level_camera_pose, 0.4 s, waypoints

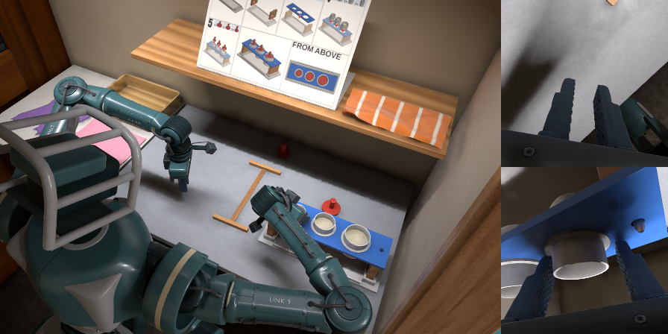R 152 888 655, 46 77 44, -69 0 72, 59. L -170 877 737, 0 100 0, -2 0 -100, 20. Base. Camera 1012, 2 73 68, 100 -3 0
R538722414546577544431500572059 L458719434500600500498500400020 B500500500

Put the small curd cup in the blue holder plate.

R539718414546578544431500572060
